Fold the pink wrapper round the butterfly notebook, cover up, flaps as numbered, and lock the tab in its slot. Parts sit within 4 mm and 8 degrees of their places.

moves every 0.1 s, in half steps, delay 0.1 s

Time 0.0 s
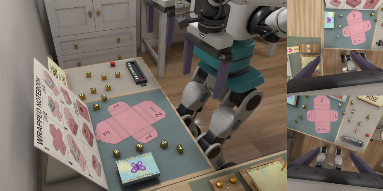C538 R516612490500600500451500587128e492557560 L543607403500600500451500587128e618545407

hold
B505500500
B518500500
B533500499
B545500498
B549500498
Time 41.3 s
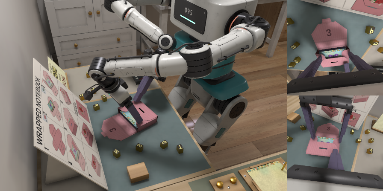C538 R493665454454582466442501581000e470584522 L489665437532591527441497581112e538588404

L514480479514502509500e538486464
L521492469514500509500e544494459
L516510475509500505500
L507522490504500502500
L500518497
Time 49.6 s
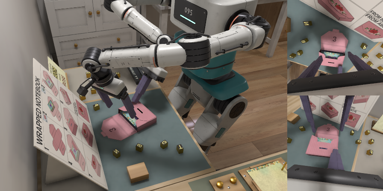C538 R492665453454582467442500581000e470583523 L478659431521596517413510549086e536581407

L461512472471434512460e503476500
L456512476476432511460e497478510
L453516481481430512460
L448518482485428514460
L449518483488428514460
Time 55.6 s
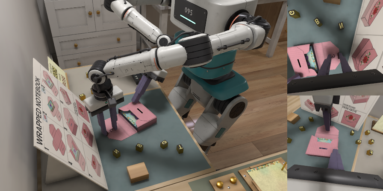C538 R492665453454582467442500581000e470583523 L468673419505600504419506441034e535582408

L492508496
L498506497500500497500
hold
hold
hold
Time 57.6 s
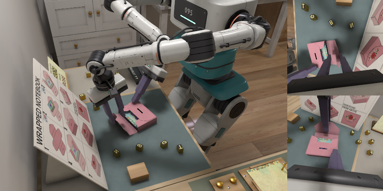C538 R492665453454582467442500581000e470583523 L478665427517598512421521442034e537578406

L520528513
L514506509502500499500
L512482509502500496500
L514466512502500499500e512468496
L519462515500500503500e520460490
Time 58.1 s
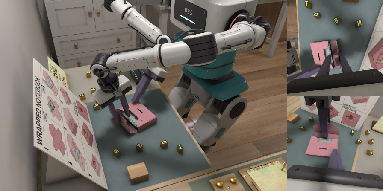C538 R492665453454582467442500581000e470583523 L483664430519597514422523442034e540576404

L525462519496500505500
L529470521496500505500
L531480524496500505500
L534492524497500502500
L530504522
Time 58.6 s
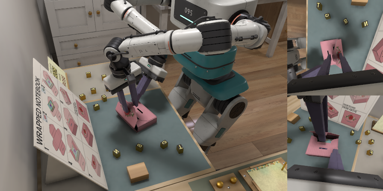C538 R491665453454582467442500581000e470583523 L491657436514599510421517441034e547567401

L525514519
L517520512
L509522505
L503522500
L500518500
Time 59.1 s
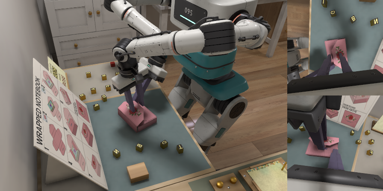C538 R491665453454582467442500581000e470583523 L495661439514598510421517441034e547568400

L499510498
hold
hold
L498504497498500501500
L495506496
L495506496500500503500
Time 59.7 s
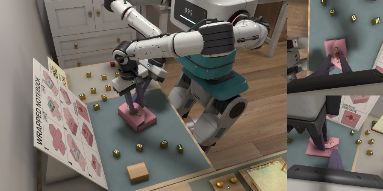C538 R491665453454582467442500581000e470583523 L495663439513599509421516441034e547569400

L495506496498500504500
L495504496
hold
hold
hold
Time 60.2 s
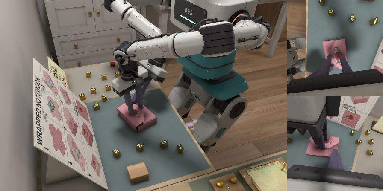C538 R491665453454582467442500581000e470583523 L494663439512599508420514441034e547569400

L499504498498500501500
L497506500
L497508500498500501500
L499508498
L500508500
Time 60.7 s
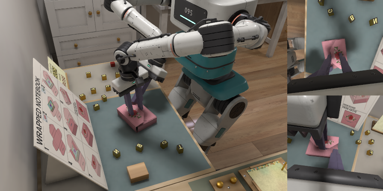C538 R491665453454582467442500581000e470583523 L494665438510599507420513441034e547569400

L502508499502500499500
L503508500503500498500
L503508500
L503508500502500496500
L503510500
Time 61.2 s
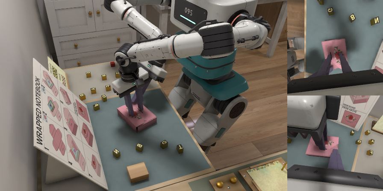C538 R491665453454582467442500581000e470583523 L494665439511599508420514441034e547570399

hold
hold
L504508502505500494500
L505506504507500490500
L506508505
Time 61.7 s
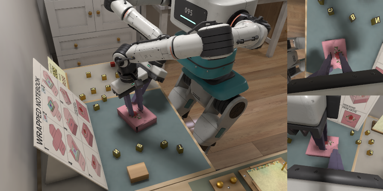C538 R491665453454582467442500581000e470583523 L494665439514598511421518442034e546571400

hold
hold
R500488520502500499540 L504488492502500496536e503490500
R500464540502500499540 L503464480e510482497
R494440545500500500540 L499440476e520476493
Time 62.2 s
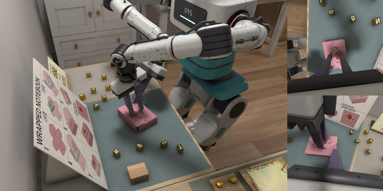C538 R491661458454583467442500581001e469581526 L494661436516598511421519442034e548569399

R489432541502500499540 L503432478e522472493
R482432536502500499537 L506430478e524468495
R478438534 L508434481e524472495
R480448530 L509446486e522476496
R482460526 L509458488
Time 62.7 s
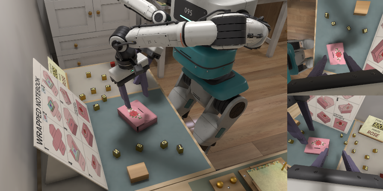C538 R486643468455583467441500581060e465570541 L496642431516598511421519442071e554561398

R486474518 L507474492
R490486510 L504486495
R495494504 L502494499
hold
hold
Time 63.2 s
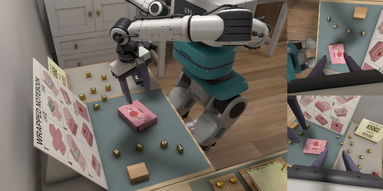C538 R485639471455583467441500581060e464567546 L497639430516598511421520442071e556559397

hold
L499520506506498511540
L500540513509498521540
L501554517510496530540
L500560520512494536540
L499560518513494533540
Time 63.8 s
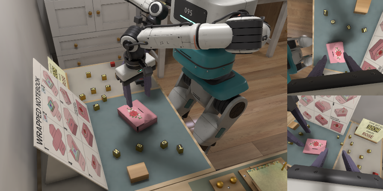C538 R485640470455583467441500581060e464567546 L497649433498598518420509441083e566565389

L499558516511496527525e541530474
L500552510508498517500e517524487
L501548504e502518493
L500542500
L500536500
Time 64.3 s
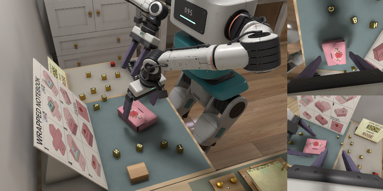C538 R485640471455583467442500581060e464567546 L497663436481595524421500439118e570571385

L500528500
L502522499
L500512500
L500504500
hold
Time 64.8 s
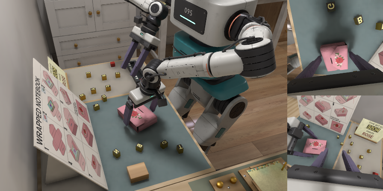C538 R485640470455583467441500581060e465567546 L497669436481595524421500439118e569574385

hold
hold
hold
L500498500
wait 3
L500500500500500500477
hold
hold
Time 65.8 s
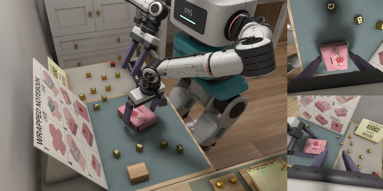C538 R485640470455583467441500581060e465567546 L497669436481595524421500439104e569574385

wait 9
L500500500500500500518
hold
hold
hold
hold
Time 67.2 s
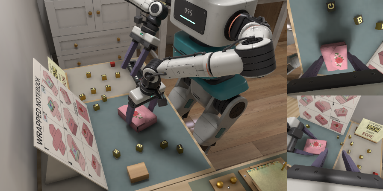C538 R485640470455583467442500581060e465567546 L497669436481595524421500439116e569574385

hold
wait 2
L500488500
L500468500
L500444500
L500424500
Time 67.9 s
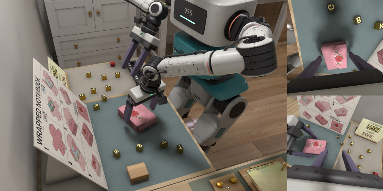C538 R485640470455583467441500581060e465567546 L497662436481595524421500439116e571571385

L500422500e516466505
L501434502
L501456502
L500480500
hold
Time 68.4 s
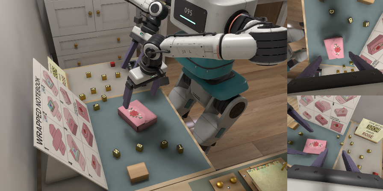C538 R485640470455583467442500581060e465567546 L497647436481595524421500439116e575565386

hold
hold
hold
hold
hold
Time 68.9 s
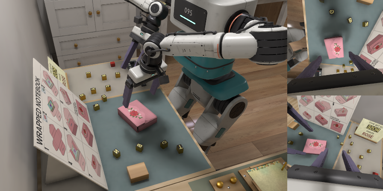C538 R485640470455583467442500581060e465567546 L497647436481595524421500439116e575565386

hold
hold
hold
hold
hold
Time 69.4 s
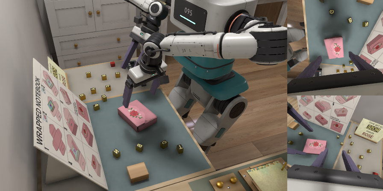C538 R485640470455583467442500581060e465567546 L497647436481595524421500439116e575565386

done
